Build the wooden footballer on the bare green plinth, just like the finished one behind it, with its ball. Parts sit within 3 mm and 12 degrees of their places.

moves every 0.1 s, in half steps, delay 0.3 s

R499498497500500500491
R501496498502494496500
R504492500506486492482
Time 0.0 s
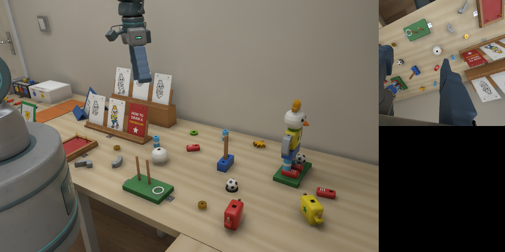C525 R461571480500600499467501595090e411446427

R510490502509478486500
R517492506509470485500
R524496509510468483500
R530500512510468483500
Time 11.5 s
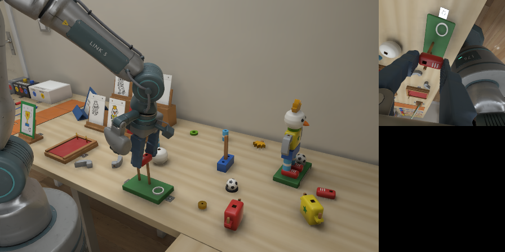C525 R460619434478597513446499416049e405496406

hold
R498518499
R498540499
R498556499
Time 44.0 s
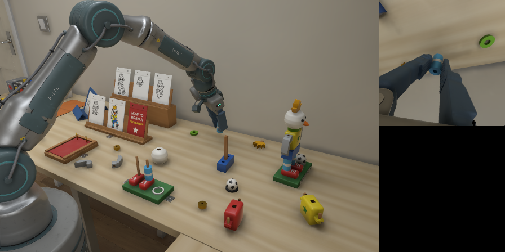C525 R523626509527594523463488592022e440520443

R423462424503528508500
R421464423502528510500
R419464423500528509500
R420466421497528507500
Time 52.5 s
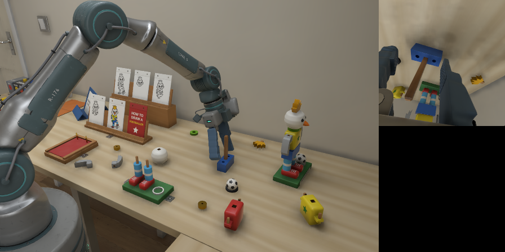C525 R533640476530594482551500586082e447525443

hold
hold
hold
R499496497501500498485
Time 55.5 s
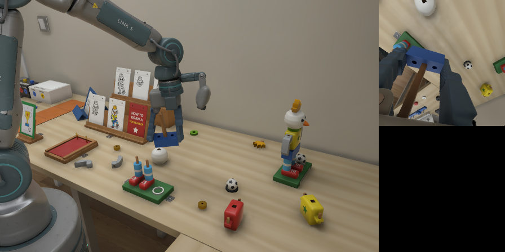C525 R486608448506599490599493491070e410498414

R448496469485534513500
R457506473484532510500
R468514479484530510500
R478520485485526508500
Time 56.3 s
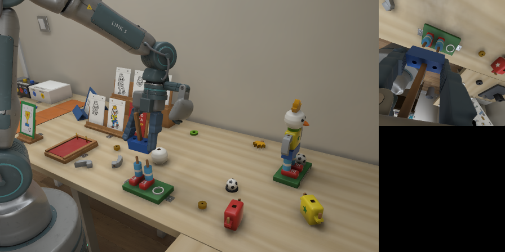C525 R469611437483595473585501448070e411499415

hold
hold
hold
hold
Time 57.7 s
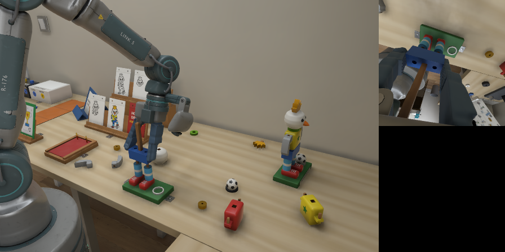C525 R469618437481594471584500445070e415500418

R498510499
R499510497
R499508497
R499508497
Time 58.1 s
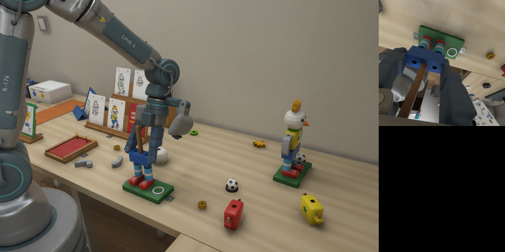C525 R469620437482594471584500445070e417501419

R499508497
R499506497
hold
hold
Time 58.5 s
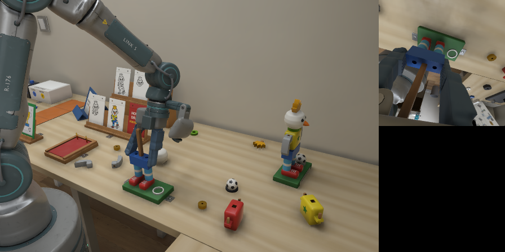C525 R469623437481594472584500445070e418501419

R499500497500500500510
R499498497500500500508
hold
R499498497
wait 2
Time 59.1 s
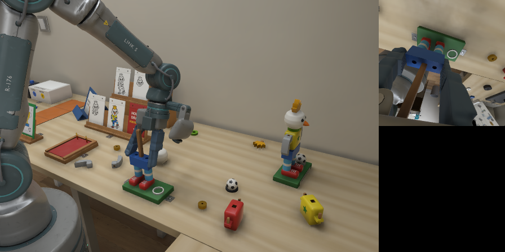C525 R469623437481594471584500445080e418501419

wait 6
R504472506
R513448515501498498500
R527450517507492494500
R543470516514486493500
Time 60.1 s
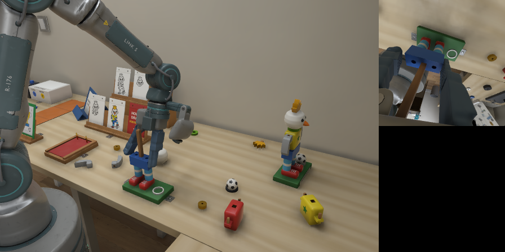C525 R469621438481594471584500445078e417501419

R570486515521482492500
R592498512523478489489
R602510503524476487500
R605516498525474485478
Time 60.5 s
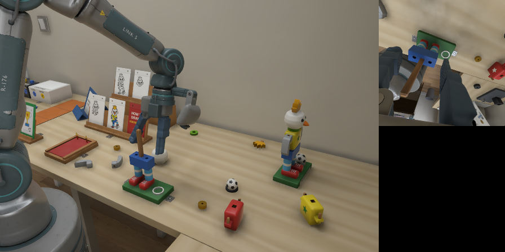C525 R479614441488597479588501453078e417500417

R606522490525474485500
R606526485522474486500
R604530480522474486500
R601530478522474486500
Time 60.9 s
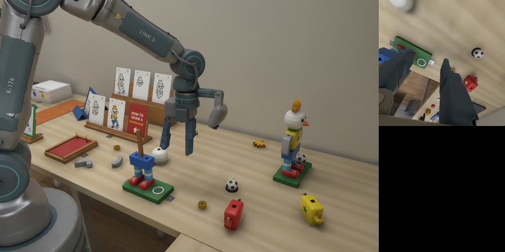C525 R501617441499600495595500470056e426504416

R592530479522474486500
R581528483521474488500
R563526492518476489500
R544526501516480490500
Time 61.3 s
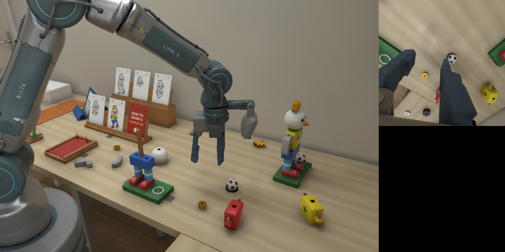C525 R522624437506599511599495489056e439510413

R523530508511486492500
R509530509505492494500
R501518507
hold
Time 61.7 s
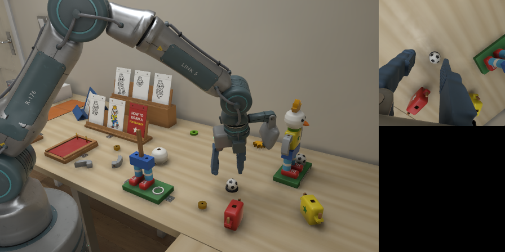C525 R533630437510597524599489503056e448515410

hold
hold
R496514503502500501496
R496532509502500501493
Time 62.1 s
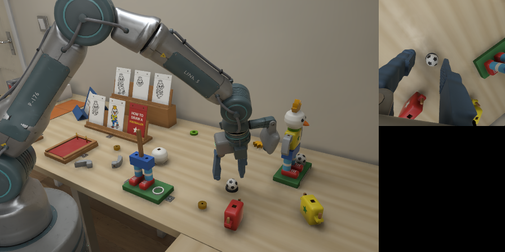C525 R533633438511596524599488504056e449516411

R498538510
R498532510500500500490
R497524505
R496518505500500500493
hold
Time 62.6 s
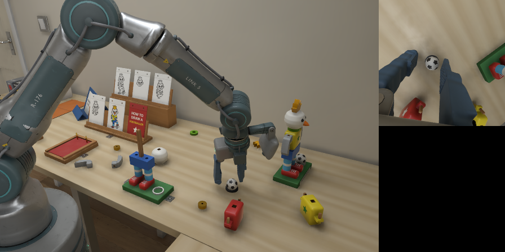C525 R533639439510596525599488504046e453519412

R495500502
hold
R497498501501500498485
hold
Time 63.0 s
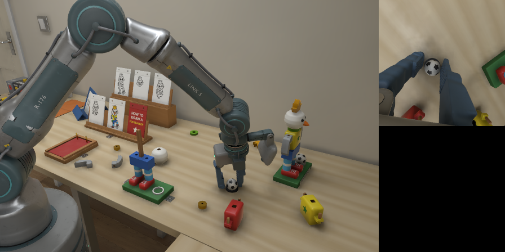C525 R533643440510596525599489504039e454520412

R498498499
hold
hold
R498498499500500500490
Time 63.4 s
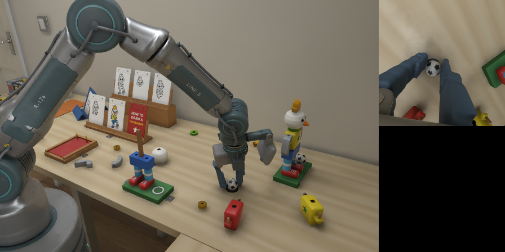C525 R532643440511596526599488504032e453520412

hold
hold
R496472500498494499500
R491446500497488501500
R472434498497478501500
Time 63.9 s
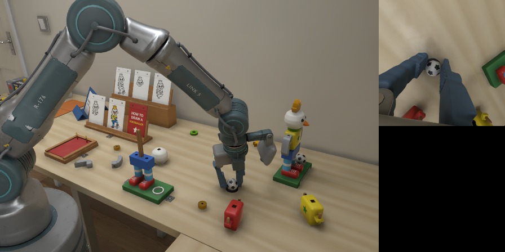C525 R532643440511596526599488504031e453520412

R453440498497470501500
R429450496498464499500
R410460494497464501500
R398468492497464501500
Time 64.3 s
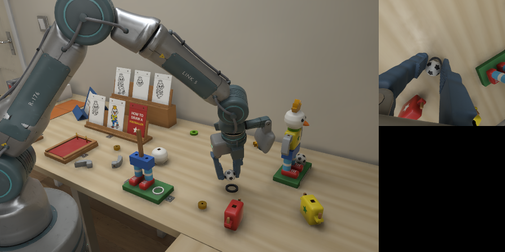C525 R527631440507597525597488519031e446514411

R395474493499464502500
R392482494499464502500
R391486493499464502500
R393492492501464503500
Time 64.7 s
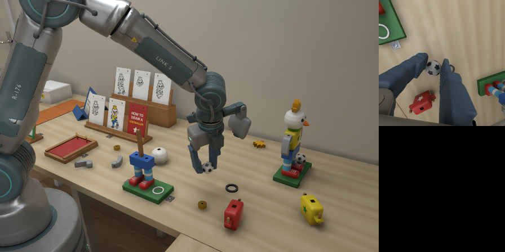C525 R507624438501597525589488544031e432505409

R398500492501464503500
R413512493501466503500
R430522494501468503500
R453534496503472504500
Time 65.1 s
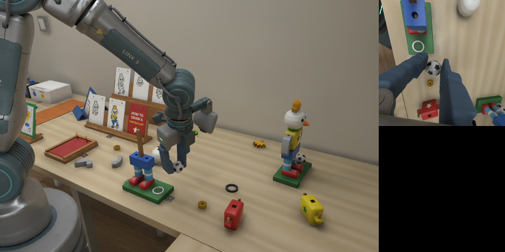C525 R485623437494597524574488566031e418500407

R474538499501478503500
R489538499502488501500
R494532499500494500500
R496518498
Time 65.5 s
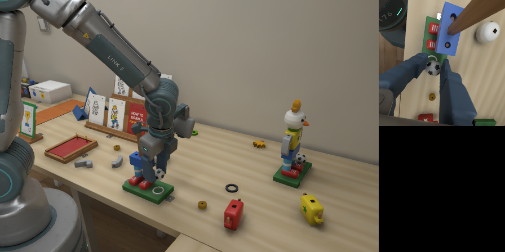C525 R474630436487596523559489580031e418500408

R498504499
hold
hold
hold
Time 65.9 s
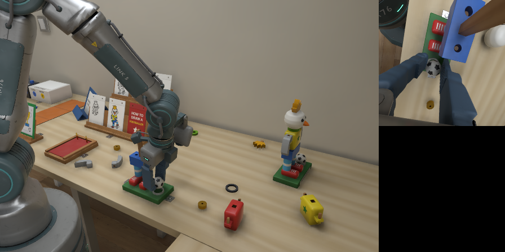C525 R474635436486596523557489581031e422501409

hold
R497502501
R496506500
R496508500
R498508499
R498506499
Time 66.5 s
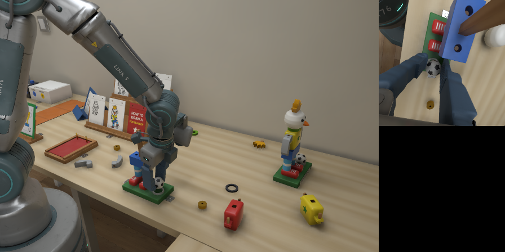C525 R474635436486596523557489581031e422501409

R498506499
R497506501
R497506501
R498504499
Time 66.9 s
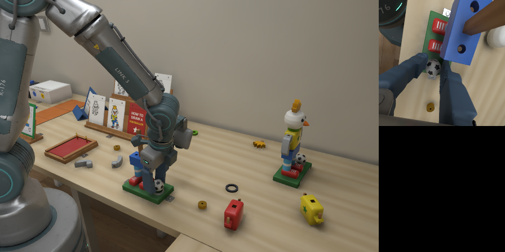C525 R474637436487596523557489581031e423502409

hold
hold
R498498499500500500510
R498498499500500500508
hold
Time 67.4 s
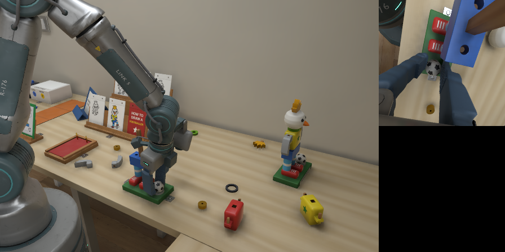C525 R473638436486596523557489581031e424502409

hold
R500498500
R499498502
R499498502
hold
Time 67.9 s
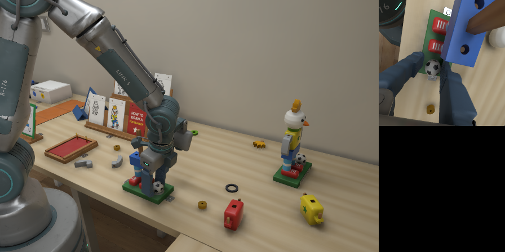C525 R473638436486596523557489581039e424502409

hold
R504470495
R510442487499502497500
R521434483497510488500
R534444483492518479500
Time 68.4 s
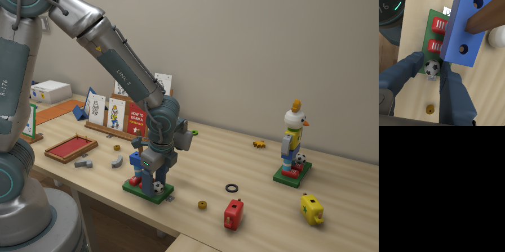C525 R474638436486596523557489581039e423502409

R556454480490522473500
R576462478491524472508
R593470475493524472500
R605474474492524474517
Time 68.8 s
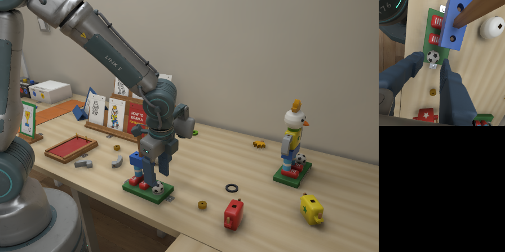C525 R480626433499598520563485576039e412498406

R609480474493524477500
R609482474496522480500
R608486473496522485500
R608488473497520488500
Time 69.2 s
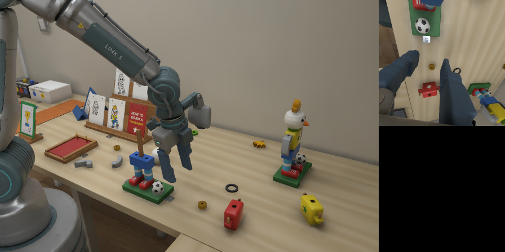C525 R500620428520597513572476565056e415499406

R608490476496520489500
R608490473496520494500
R607492475496520498500
R607494475497520501500
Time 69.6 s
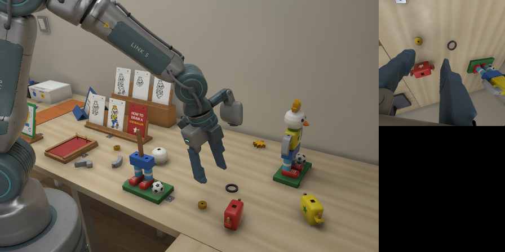C525 R524617422531595507579471554056e428503407

R605498474498520504500
R602498475498522508500
R602502475497522512500
R601506477495522515500
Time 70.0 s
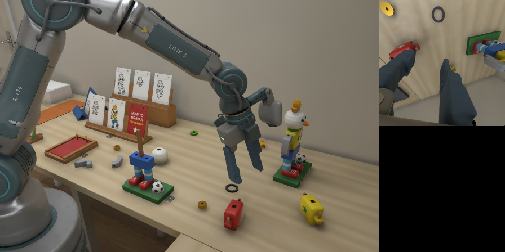C525 R547616416531595500586472543056e445513408

R586512476495520515500
R572516478495518515500
R557518482495518515500
R541528488494518517500
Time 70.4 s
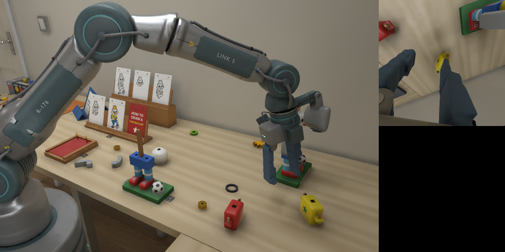C525 R569617411520598493594483528056e466532408

R522534490493514515500
R508536493496510509500
R498528495498506504500
R495514497
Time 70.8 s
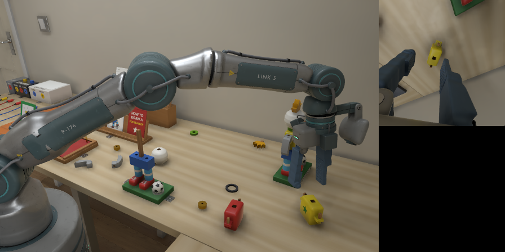C525 R580622407505599488599496516056e483560408

hold
hold
R496498503
R495500502500500500496
